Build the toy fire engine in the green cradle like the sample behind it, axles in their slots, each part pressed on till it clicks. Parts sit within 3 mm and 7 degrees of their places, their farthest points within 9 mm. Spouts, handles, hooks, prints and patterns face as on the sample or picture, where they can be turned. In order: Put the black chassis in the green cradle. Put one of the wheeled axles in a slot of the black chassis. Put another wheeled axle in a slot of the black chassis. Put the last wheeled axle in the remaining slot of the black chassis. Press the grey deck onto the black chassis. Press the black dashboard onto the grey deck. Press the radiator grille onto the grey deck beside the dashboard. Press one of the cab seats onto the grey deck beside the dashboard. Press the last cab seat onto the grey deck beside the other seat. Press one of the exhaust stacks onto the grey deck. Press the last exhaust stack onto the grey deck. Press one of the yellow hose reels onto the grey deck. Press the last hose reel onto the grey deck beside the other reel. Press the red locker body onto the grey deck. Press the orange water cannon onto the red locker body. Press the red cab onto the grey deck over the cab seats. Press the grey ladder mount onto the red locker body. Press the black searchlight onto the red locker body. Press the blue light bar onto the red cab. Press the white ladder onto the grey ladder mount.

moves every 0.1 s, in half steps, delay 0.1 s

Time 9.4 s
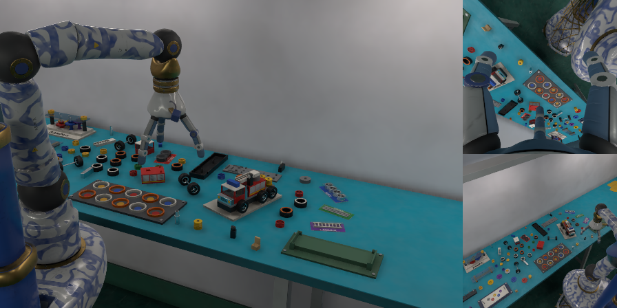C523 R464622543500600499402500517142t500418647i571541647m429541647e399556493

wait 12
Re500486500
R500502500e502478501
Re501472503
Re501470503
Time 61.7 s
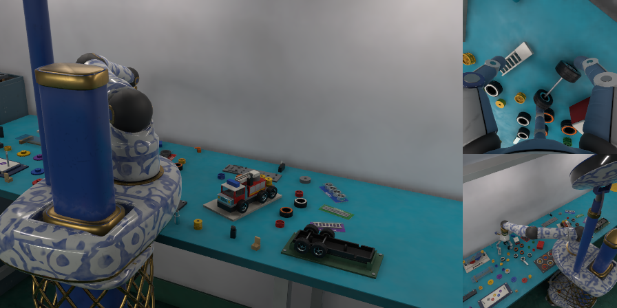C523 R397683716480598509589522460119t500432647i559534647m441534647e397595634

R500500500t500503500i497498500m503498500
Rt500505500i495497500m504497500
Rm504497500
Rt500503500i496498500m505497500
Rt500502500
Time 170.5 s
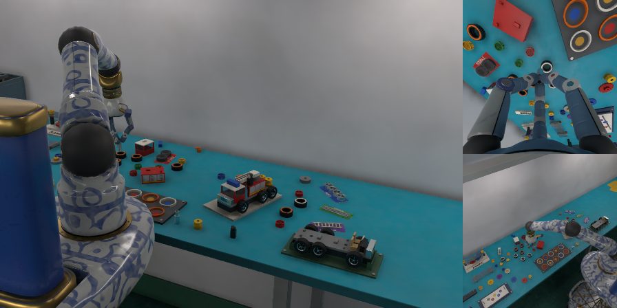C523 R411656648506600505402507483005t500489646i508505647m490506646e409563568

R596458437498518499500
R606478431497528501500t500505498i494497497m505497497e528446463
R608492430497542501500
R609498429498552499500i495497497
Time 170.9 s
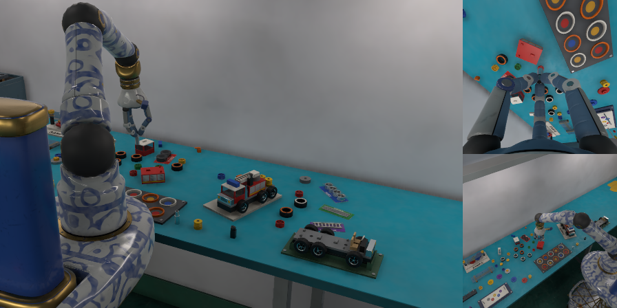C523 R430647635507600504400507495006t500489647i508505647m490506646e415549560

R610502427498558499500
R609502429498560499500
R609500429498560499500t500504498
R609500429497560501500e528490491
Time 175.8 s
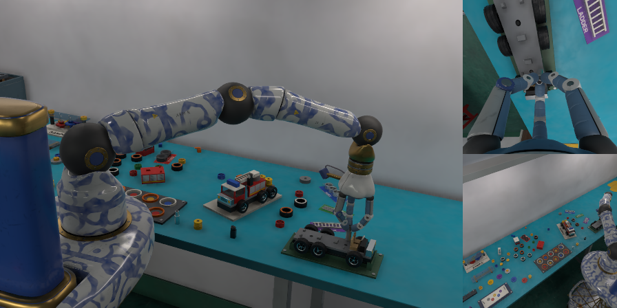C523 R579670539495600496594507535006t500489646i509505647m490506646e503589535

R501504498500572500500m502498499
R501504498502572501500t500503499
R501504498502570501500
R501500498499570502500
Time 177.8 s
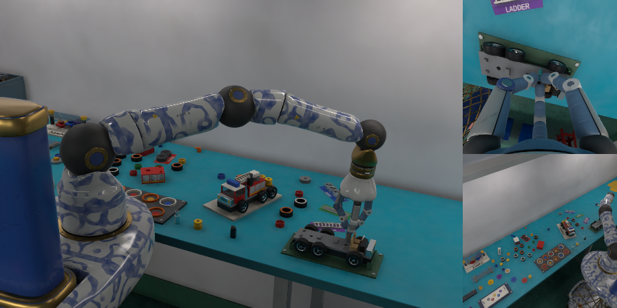C523 R579671538494600503576507436007t500489647i508505647m488507647e504590534

R499512502t500511494i487494492m514490491
R499516502t500512494i487493492m515490491
R500520500t500513493i486493491m517489489
R500524500t500514492i485492491m519488488
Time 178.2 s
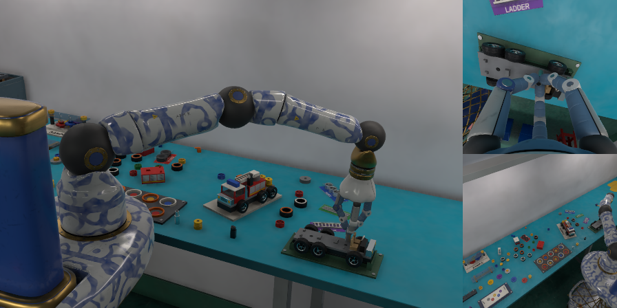C523 R579672539494600503576507436004t500490646i506504645m489506646e504591534

R500526500i484492490
Ri483490488m519489488
hold
hold
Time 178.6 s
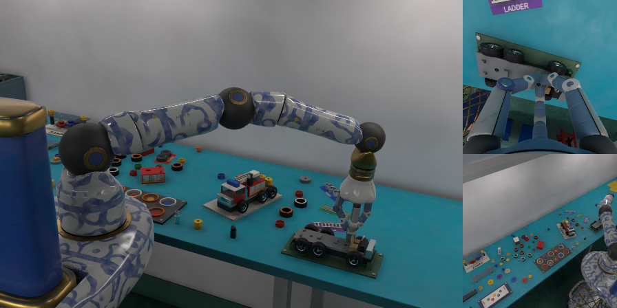C523 R579672539494600503576506436003t500490645i506503644m490506645e504592534

R497516501t500507496i491495495m510494495
R497508501t500501500i500500501m501500500
R497504501t500499500i501501500m499500500e498506508
R498500499t500499500i501501500m499500500
Rt500498500i501501500m499500500
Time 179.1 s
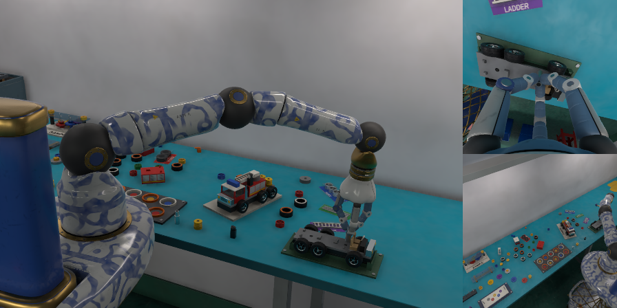C523 R579672539494600503576507435006t500489646i507504645m488508646e504592535

Rt500497500i502501500m498501500
Rt500492500i508505500m494503500
Ri510506501m493503500
Ri508505501m496502500
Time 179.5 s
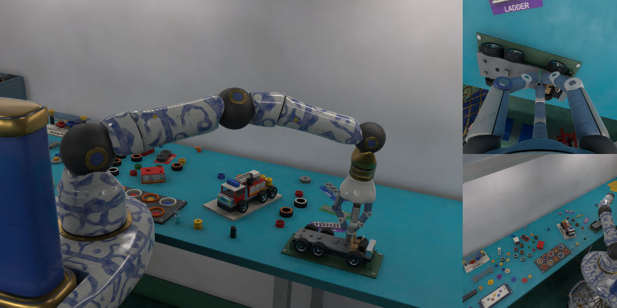C523 R579672538494600503576507435012t500485646i510506645m486509646e504592535

R500496500t500498501m499500501
R500484500i501500501
R496470502
R480456507
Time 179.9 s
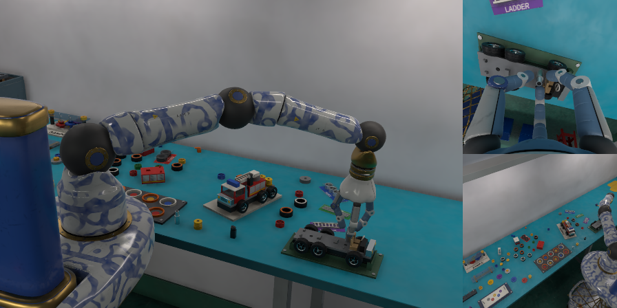C523 R579671538494600503576507435025t500480647i518511646m482510647e503591535

R455448514t500503500i498499500m503499500
R419462525498498499500t500503499i497498499m504498499
R389484534t500508497i490495496m510494496
R374496539498496499500t500502499i498499499m502498499e397430577
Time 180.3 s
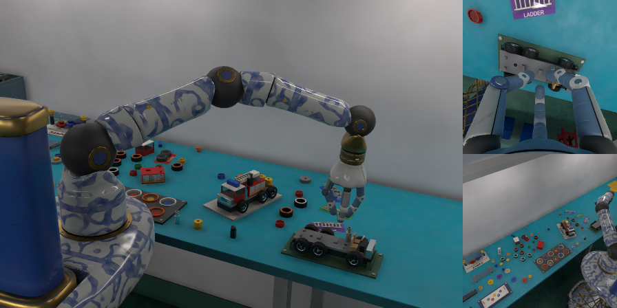C523 R570662541494600503576506436021t500482647i516509647m484509647e495579544

R370500539498494499500t500506498i493496497m507496497e394438566
R370502539498492499500t500497502i503502502m496502502e393442552
R368502538497492501500e393446538
R370500539497494501500e394450529
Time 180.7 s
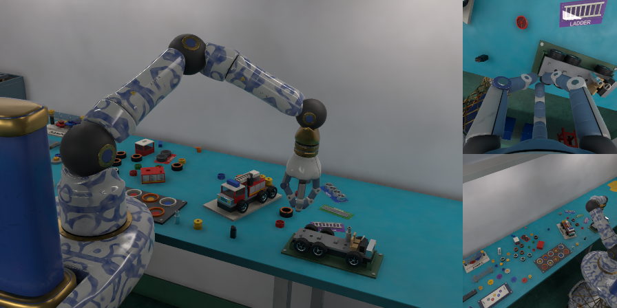C523 R543661549497600502579504439008t500487645i511506644m490506644e473564558

R370500539498494499500e391454521
R370500539497492498500
R371502537497492498500
R370502539497494501500
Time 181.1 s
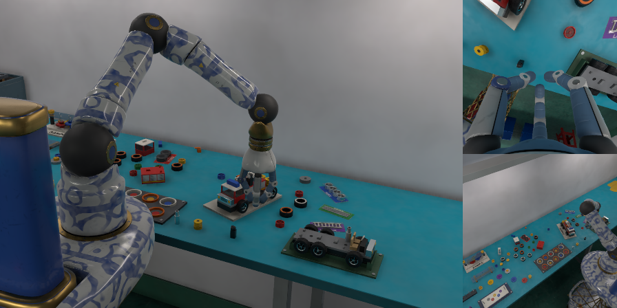C523 R517661557499600501582502443017t500483647i514509646m486508646e450554562

R371500537497494501500e394472488
R371500537498492499500e390476484
R371504537498492499500e395480478
R382516534e412490480
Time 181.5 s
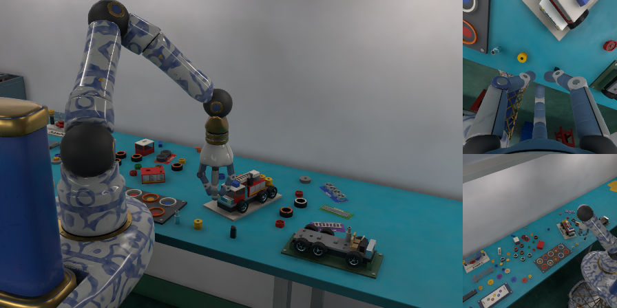C523 R490661565500600500585499447017t500483647i514509646m485508647e427547560

R401532529498496499500
R431544521
R455548514
R478542506501500503500
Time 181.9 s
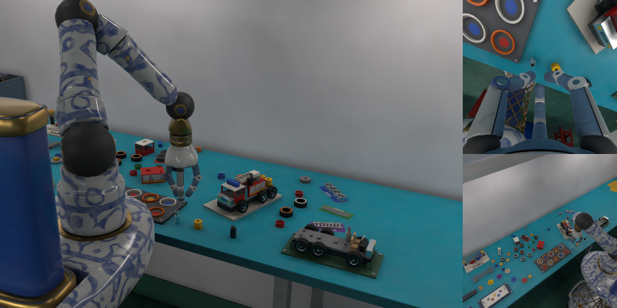C523 R469667571502600499587497450017t500483647i514509646m485508647e412547557

R492528502
R500514500
hold
hold
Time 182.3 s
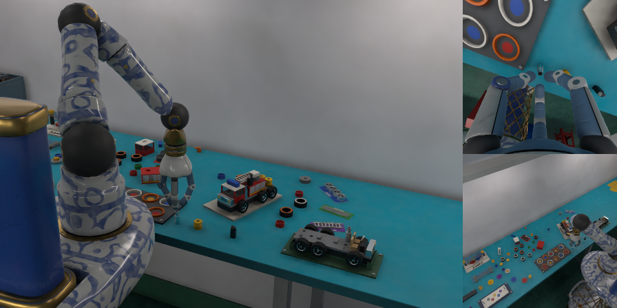C523 R466674572501600499587498450017t500483647i514509646m485508647e412550560

hold
hold
R500508500
R500518500
R502524501
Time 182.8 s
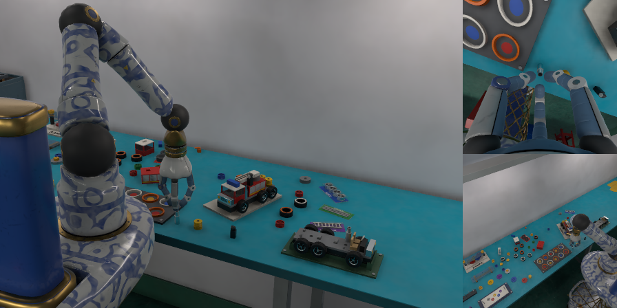C523 R466675572501600499587498450017t500483647i514509646m485508647e413551561

R501522503
R502516501
R500510500
R500506500
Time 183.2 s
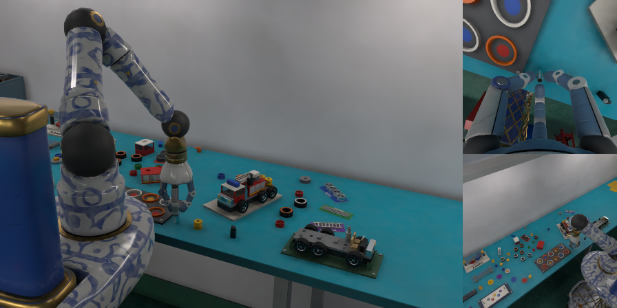C523 R466679572501600499587498450017t500483647i514509646m485508647e414553563

hold
hold
Rt500503500i498499500m502499500
Rt500506500i496498500m504498500
hold
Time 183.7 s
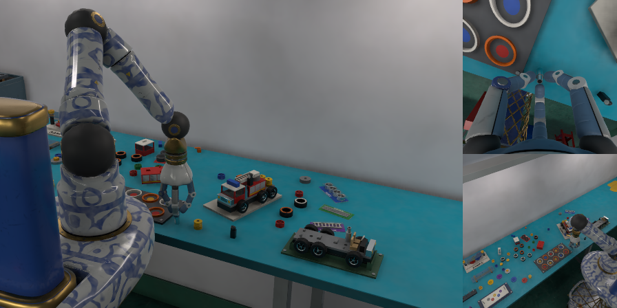C523 R466680572501600499587498450016t500484647i514508646m486508647e415554564

Rt500506500i496497500m505498500
Rt500506500i496497500m505498500
Rt500502500i498499500m501500500
Rt500503497i496497497m504497497
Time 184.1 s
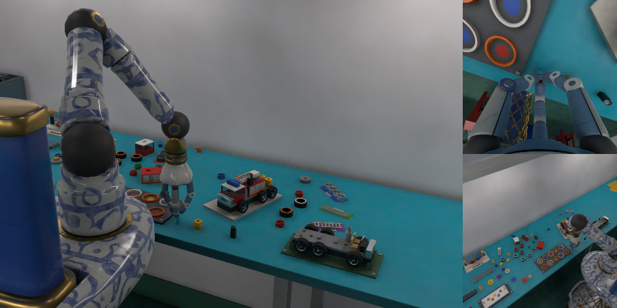C523 R466680572501600499587499450007t500490648i511506647m490506648e415554564

Rt500506495i492495494m508494494
Rt500509495i489493493m512493493
Ri490494494m511494494
hold
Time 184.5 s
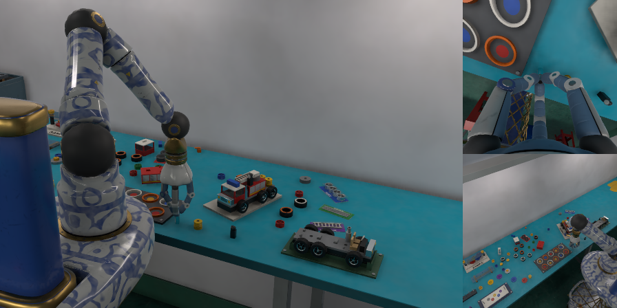C523 R466680572501600499587498450005t500491646i509506646m490505646e415554564

hold
R500486500t500507496i491495495m510495494
R503470499t500506497i492496496m508496495e486484485
R510450494t500505497i493496496m507496496e486474476
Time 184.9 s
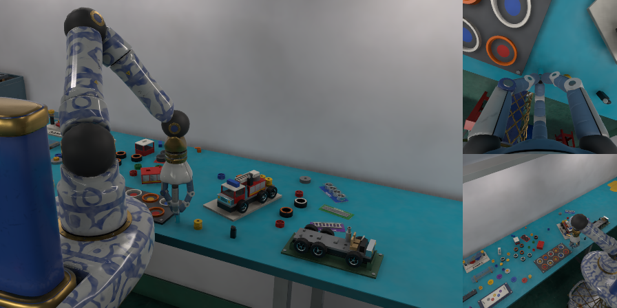C523 R466678572501600499587499450005t500491646i509506646m490505646e415553563

R522434490i494497497e493464468
R548424481500504500500t500504498m506497497e511462469
R572424470500508500500i495497497e527468476
R595440462500516500500e549484495
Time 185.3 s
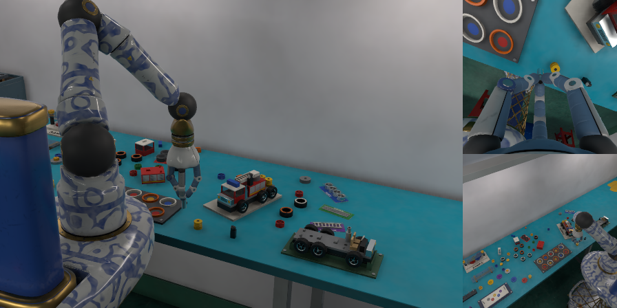C523 R473664569501600500586499449005t500490646i509506646m490505646e414546557

R609458458500524500500e565502511
R618478454497532501500
R619492452500536500500i495497498
R619500452500536500500
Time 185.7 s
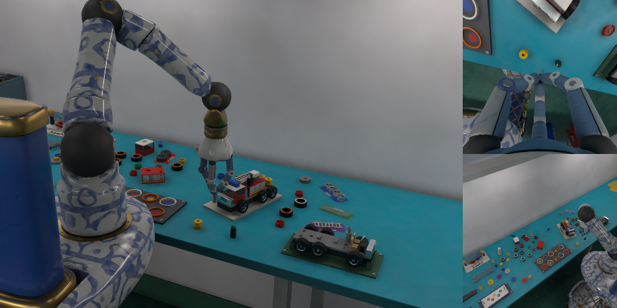C523 R495656560500600499575499433006t500490646i510506646m490506646e427546558

R619500452500536500500
R619498452500536500500e596542513
R616498453501536498500e596544506
R616500453501536498500e596544497
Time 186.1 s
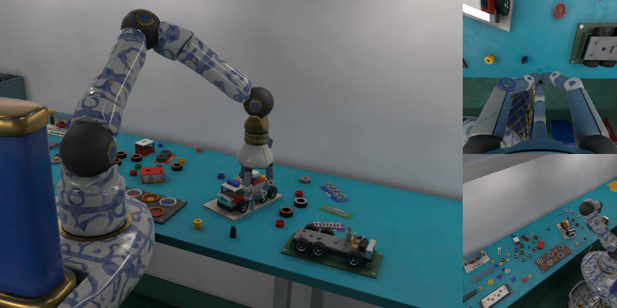C523 R520656550499600499555500416006t500490646i510506646m490506646e448553562

R619500452501536498500e599546487
R619500452501536498500e600550478
R619498452501538498500
R618498454501536498500
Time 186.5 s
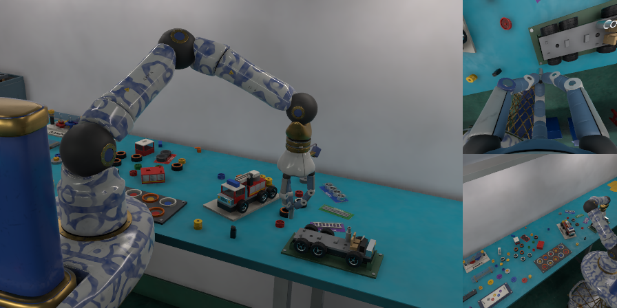C523 R545656540498600500531500405006t500490646i510506646m490506646e469563559

R615500455502532497500
R606506459502524497500t500504498m505498497
R589512465501514498500
R563528478501508498500e551552462
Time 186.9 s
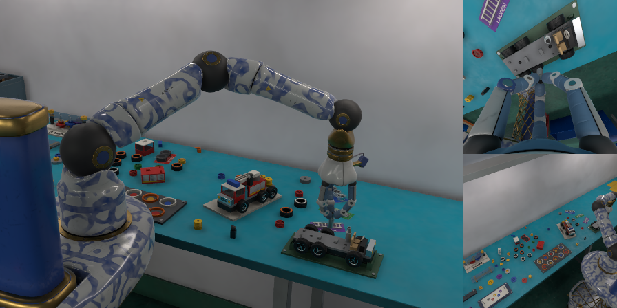C523 R568657531499600501510501401006t500490646i510506646m490506646e489574548

R535540490
R514538499
R504526500
R501514503
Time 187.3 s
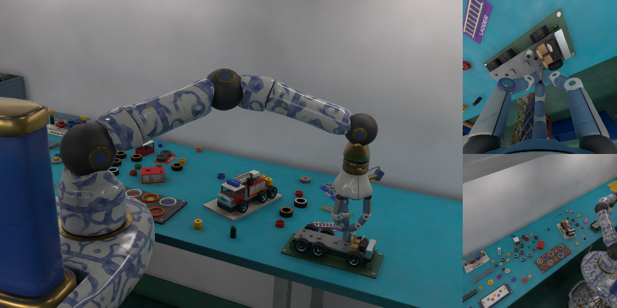C523 R574665529499600501508501400006t500490646i510506646m490506646e497583542

hold
hold
R500498500
hold
hold
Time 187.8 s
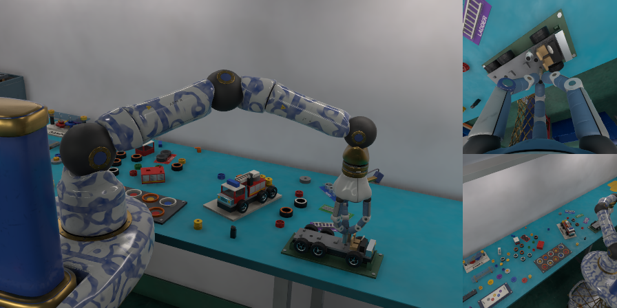C523 R575666529500600501508501400006t500490646i510506646m490506646e497584542

R499504502498500496500
R499510502495500493500
R496512502494500494500
R497510501496500495500
R500510500
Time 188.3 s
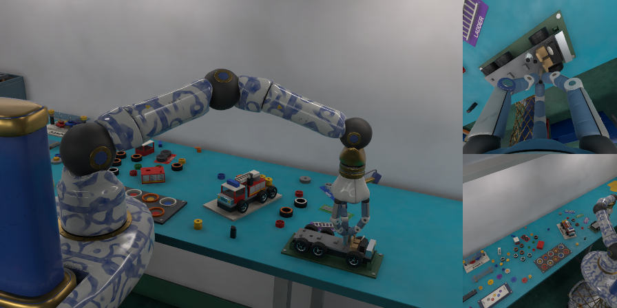C523 R574667529503600499508498400006t500490646i510506646m490506646e496584545

R500508500
R500510500
R500508500i494497497m505498498
R500506500
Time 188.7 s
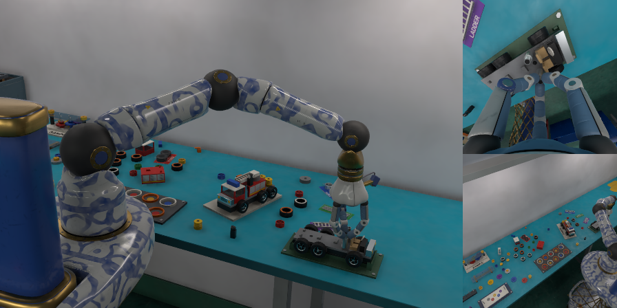C523 R574669529504600498508497400006t500490646i510506646m490506646e495584546

hold
hold
R500504500500472500500t500502499i495497497
R500504500500444500500m504499499
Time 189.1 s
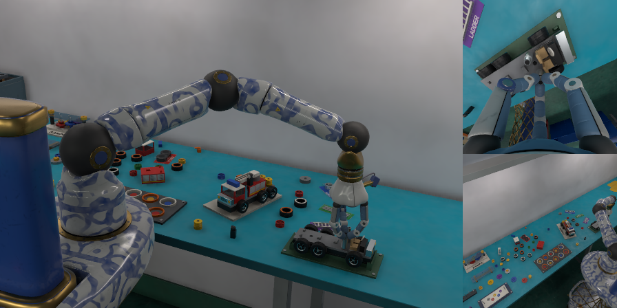C523 R574670529504600498508497400005t500491646i509506646m490506646e495585546

R498504499500430500500i496498498
R498504499500428500500i497498498m504500499e501492494
R498504499500430500500t500501500i498497499
R500504500500430500500
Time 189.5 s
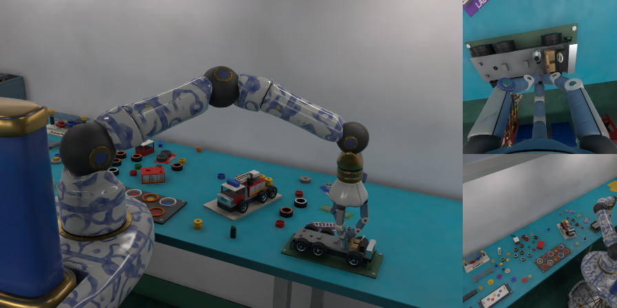C523 R574670529505600500550497414006t500490646i509507646m489506646e496582544

R501504498500428500500m504500499
R501504498500428500500i498498499
R500502500501430498500
R498502499501430498500m503499499e503492490
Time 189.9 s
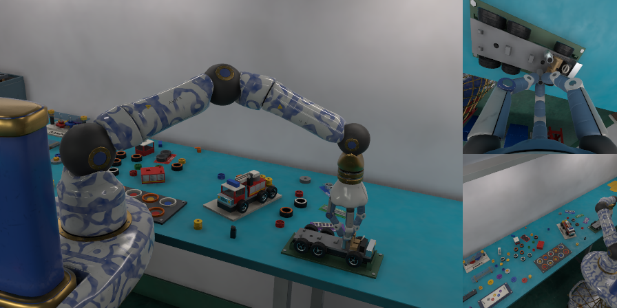C523 R574670529504600502586498449006t500490647i510506646m490506646e497580542

R498502499500428500500
R501500498500430500500
R501498498500430500500
R501498498501438498500
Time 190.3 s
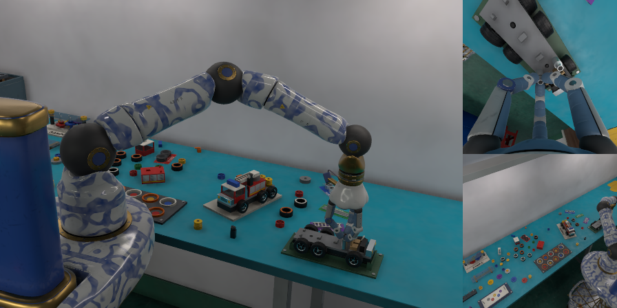C523 R574671529502600504600498498007t500490647i510506646m489506647e498578539

R500500500
R500500500500504500500
R500500500499554502500
R499500502499584502500e492512523
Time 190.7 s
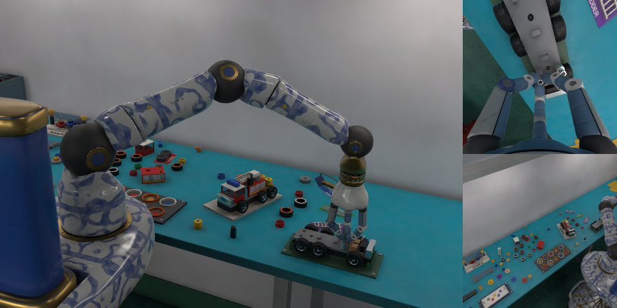C523 R574671529502600505597497522007t500490647i510507646m489506647e498577537

R499500502500564500500
hold
hold
hold
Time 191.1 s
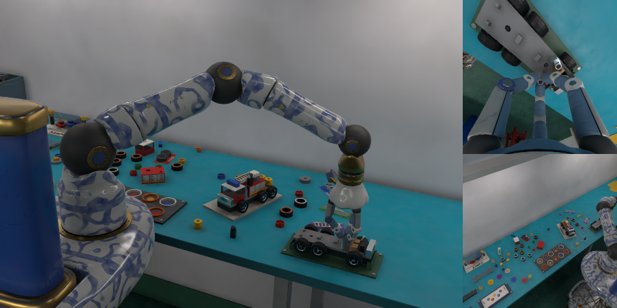C523 R574671529503600503598497482007t500490647i510506646m490506647e497578540

R500506500t500504498i496497498m504498498
R500512500t500508496i490493494m510495494
R500516500t500513493i484490490m517491490
R500520500t500515492i481489487m518490488
